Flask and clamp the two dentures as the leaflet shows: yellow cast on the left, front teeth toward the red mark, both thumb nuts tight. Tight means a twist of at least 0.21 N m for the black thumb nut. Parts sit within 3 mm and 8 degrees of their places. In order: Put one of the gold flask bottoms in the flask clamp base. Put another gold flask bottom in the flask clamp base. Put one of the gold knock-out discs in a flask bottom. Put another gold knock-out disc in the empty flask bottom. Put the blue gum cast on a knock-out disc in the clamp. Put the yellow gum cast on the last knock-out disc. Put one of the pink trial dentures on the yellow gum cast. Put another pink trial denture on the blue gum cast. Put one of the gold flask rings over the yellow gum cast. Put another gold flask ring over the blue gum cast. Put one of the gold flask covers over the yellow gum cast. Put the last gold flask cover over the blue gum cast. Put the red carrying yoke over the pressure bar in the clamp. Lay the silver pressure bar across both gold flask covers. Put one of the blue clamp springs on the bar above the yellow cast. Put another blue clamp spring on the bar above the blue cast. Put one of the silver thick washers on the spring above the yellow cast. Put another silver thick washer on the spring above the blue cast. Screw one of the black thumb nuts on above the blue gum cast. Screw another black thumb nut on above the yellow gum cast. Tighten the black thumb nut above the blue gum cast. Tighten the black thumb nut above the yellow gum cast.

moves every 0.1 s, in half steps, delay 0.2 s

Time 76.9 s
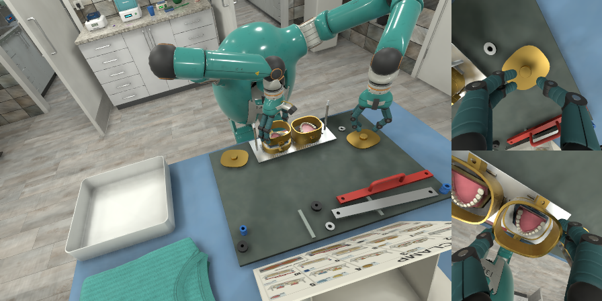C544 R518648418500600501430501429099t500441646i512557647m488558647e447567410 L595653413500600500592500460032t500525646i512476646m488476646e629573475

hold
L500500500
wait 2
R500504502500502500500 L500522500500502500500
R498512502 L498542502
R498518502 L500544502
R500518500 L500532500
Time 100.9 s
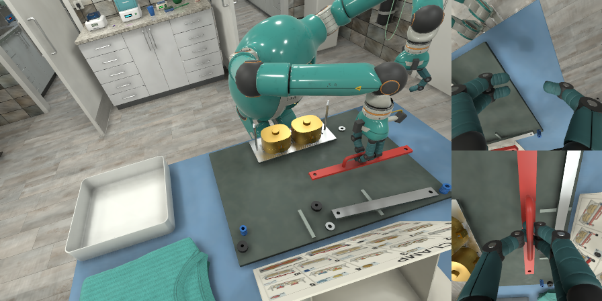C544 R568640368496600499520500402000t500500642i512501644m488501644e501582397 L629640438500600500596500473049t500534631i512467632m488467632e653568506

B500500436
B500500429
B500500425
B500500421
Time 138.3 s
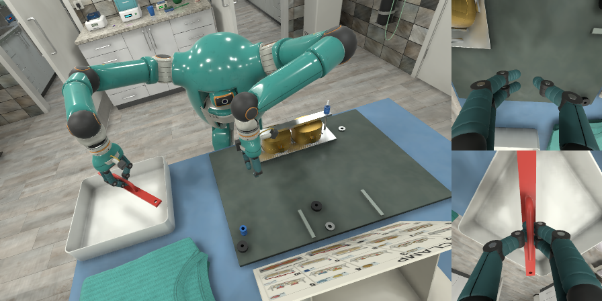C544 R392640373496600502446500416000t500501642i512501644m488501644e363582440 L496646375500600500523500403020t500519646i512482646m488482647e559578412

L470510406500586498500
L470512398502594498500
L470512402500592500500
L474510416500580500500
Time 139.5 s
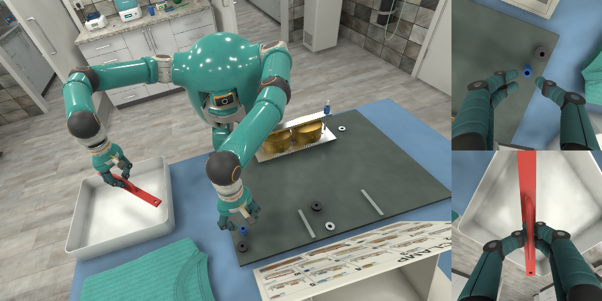C544 R391640373496600502446500416000t500501642i512501644m488501644e363582440 L483653335503600503412504452027t500523646i512478646m488479647e516599400

hold
hold
L498520502
L496540502
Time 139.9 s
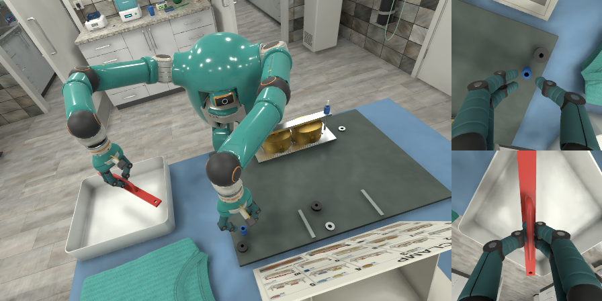C544 R392640373496600502446500416000t500501642i512501644m488501644e363582440 L483653335503600502412503453027t500523646i512478646m488479647e516599400

L498544502
L500532500
L502516500
hold
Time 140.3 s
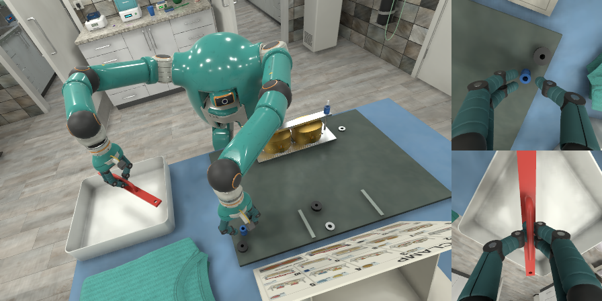C544 R391640373496600502446500416000t500501642i512501644m488501644e363582440 L483659335503600502412503453027t500523646i512478646m488479647e517601399

L500500502
Lt500496500i500503500m500505500
L500500500t500495500i500504500
Lt500495500i500504500m500505500
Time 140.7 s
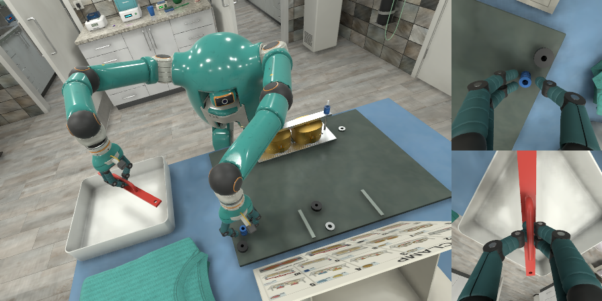C544 R391640373496600502446500416000t500501642i512501644m488501644e363582440 L483662335503600502412503453027t500523646i512478646m488479647e518602399

Lt500495500i500504500m500506500
Lt500495500i500504500m500505500
Lt500495500i500504500m500506500
Lt500499500i500504501m500501500
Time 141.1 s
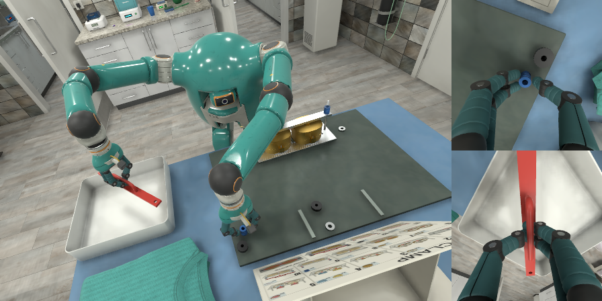C544 R391640373496600502446500416000t500501642i512501644m488501644e363582440 L483662335503600502412503453017t500517646i512482646m488484647e518602399

Li500504500
Lt500487495i500508497m500511496
Lt500475487i500516492m500520491
Lt500475487i500516492m500520491
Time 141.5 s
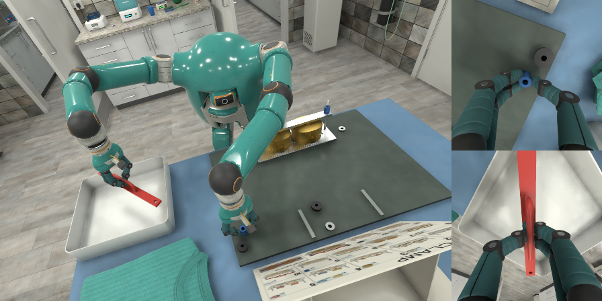C544 R391640373496600502446500416000t500501642i512501644m488501644e363582440 L483662335503600502412503453013t500516646i512486647m488486647e518602399

Li500517493m500520491
Li500517493
hold
hold
L502474508500502500500
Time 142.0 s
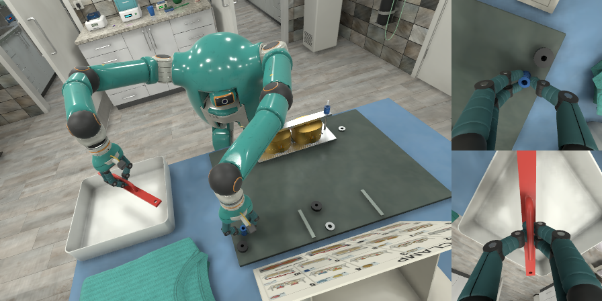C544 R391640373496600502446500416000t500501642i512501644m488501644e363582440 L483662335503600502412503453008t500512645i512487646m488487647e518602399

L504452516500504500500
L508442536500508500500
L512450558502510500500
L516450570502512500500t500475486i500520491m500523489
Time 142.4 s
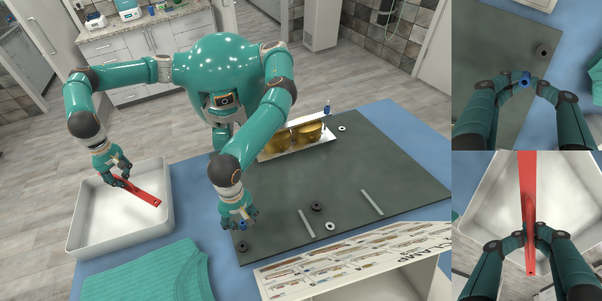C544 R391640373496600502446500416000t500501642i512501644m488501644e363582440 L484654339503600502410503456008t500512645i512487646m488487647e524597399

L518444582502514500500t500472484i500522489m500525487
L520432598500518500500t500470482i500524488m500527486
L522428608500520500500
L522432614502522500500e576452540
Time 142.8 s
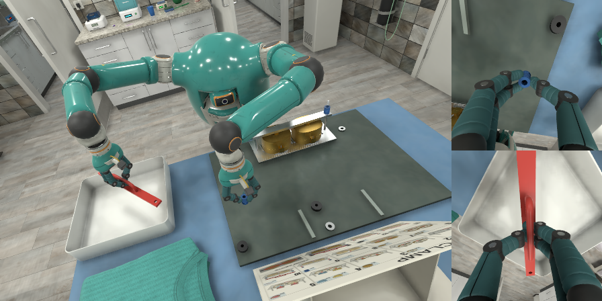C544 R391640373496600502446500416000t500501642i512501644m488501644e363582440 L487644353504600501407504464008t500512645i512487646m488488647e538589402

L524442616504522500500e566458540
L524450618504522500500e560466540
L524458622502522500500e560472542
L526464626502524500500e556478542
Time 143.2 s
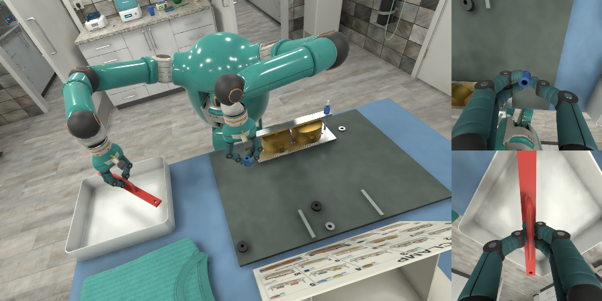C544 R391640373496600502446500416000t500501642i512501644m488501644e363583440 L493629380504600500402504481008t500512645i512487646m488488647e558577412

L526470626502524500500e550482540
L524476620504522500500e542484538
L518490588504516500500
L510504554504510500500
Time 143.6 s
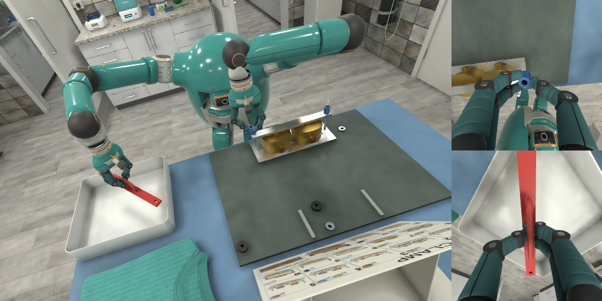C544 R392640373496600502446500416000t500501642i512501644m488501644e363583440 L498624403504600499400504496008t500512645i512487646m488488647e567574418

L504506524t500472484i500523489m500526487
Lt500477488i500519491m500521490
Lt500479489i500517492m500520491
hold
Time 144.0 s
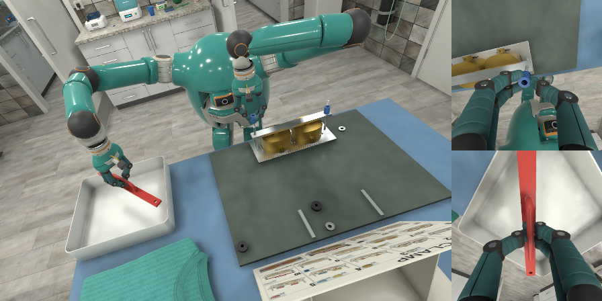C544 R391640373496600502446500416000t500501642i512501644m488501644e363583440 L500624413504600500400504502008t500512645i512487646m488488647e572572422

hold
L498508504500500498500
L498518506
L498528504
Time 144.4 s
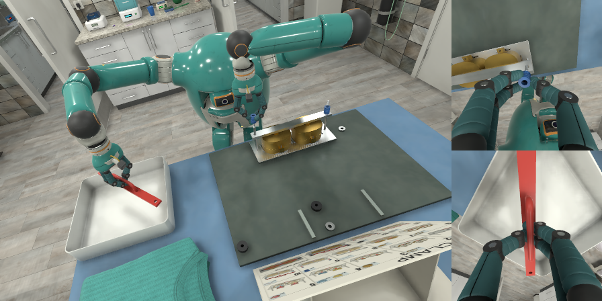C544 R391640373496600502446500416000t500501642i512501644m488501644e363583440 L500624413504600501400504502008t500512645i512487646m488488647e571572422

L500536502
L502542502
L502544500
L500540500
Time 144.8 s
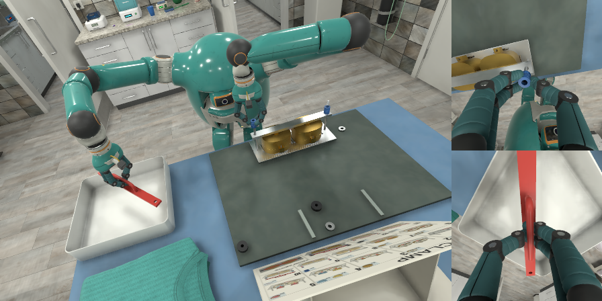C544 R391640373496600502446500416000t500501642i512501644m488501644e363583440 L500631414505600500400505502008t500512645i512487646m488488647e571574421

L500532502
L500518502
Li500518492
hold
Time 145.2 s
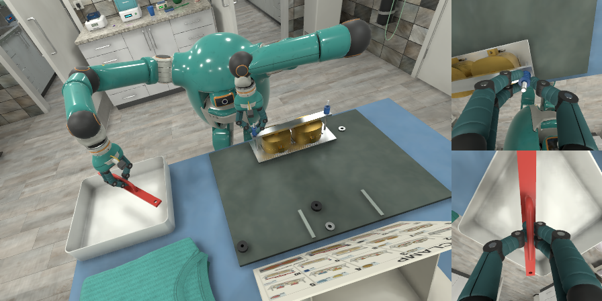C544 R391640373496600502446500416000t500501642i512501644m488501644e363583440 L500638414505600500400505502008t500512645i512487646m488488647e571578419

hold
Lt500489496i500509497m500511496
Lt500499500i500501500m500501500
Lt500501500i500499500m500499500
Lt500502500i500497500m500497500
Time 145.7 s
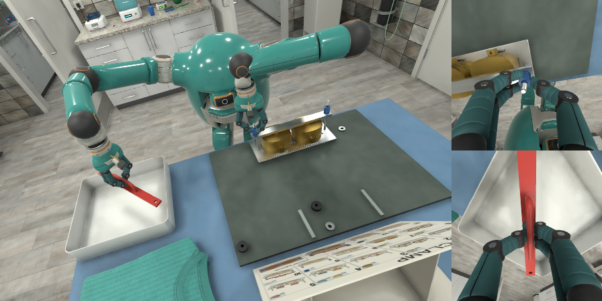C544 R391640373496600502446500416000t500501642i512501644m488501644e363583440 L500639414505600500400505502009t500513645i512487646m488488647e571578419

Lt500502499i500497499m500497499
hold
hold
L500500500m500499500
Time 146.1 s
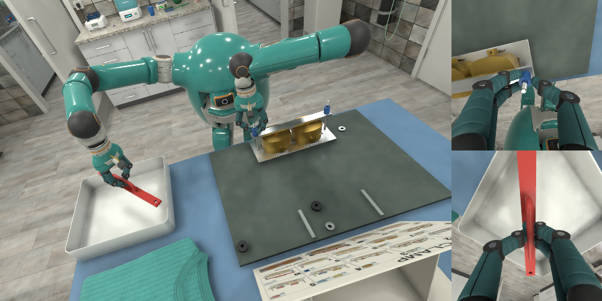C544 R391640373496600502446500416000t500501642i512501644m488501644e363583440 L500639414505600500400505502015t500516645i512484646m488485647e571578419

hold
Lt500501500i500501500m500499500
Lt500502501i500501501
Li500500501
hold
R508492510 L500484500e498486506
R524484526 L500454500
R544472546 L500432482
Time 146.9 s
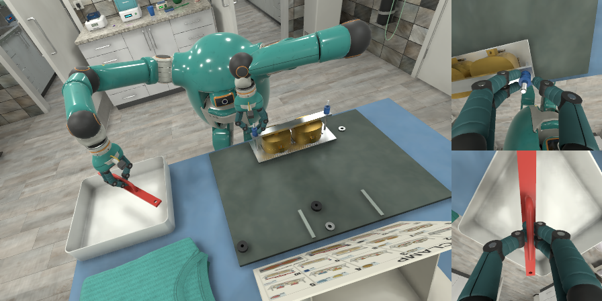C544 R392640373496600502446500416000t500501642i512501644m488501644e363583440 L500639414505600501400505502019t500518646i512483647m488483647e571578419

R560466566 L498426452
R568460574 L496448420498502502500
R570460576 L494490396498502504500e480510480
R570460576 L494534390500500504500e478524472
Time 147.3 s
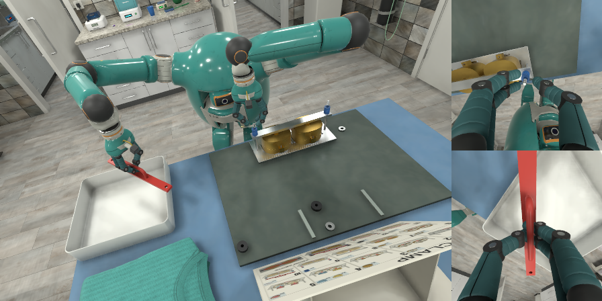C544 R402635384496600502446499416000t500501642i512501644m488501644e361579443 L499625407504600500400504502019t500518646i512483647m488483647e570574420

R570460576e510466514 L494566398500500504500e478534468
R560464566e514468510 L496576416498500504500
R546470550e512476506 L498564436
R528482530e508488502 L498542462498500502500
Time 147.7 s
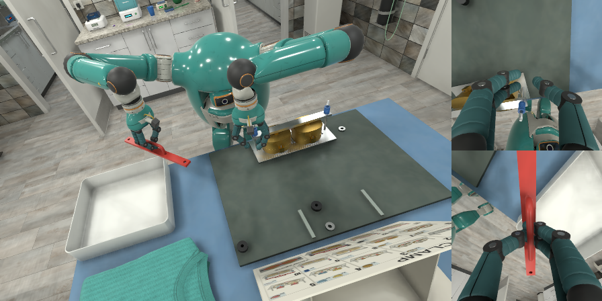C544 R417627400496600501446499416000t500501642i512501644m488501644e362573447 L498633385501600501400501503019t500518646i512483647m488483647e565578415

R512492512e504494500 L498520484
hold
R500496500
hold
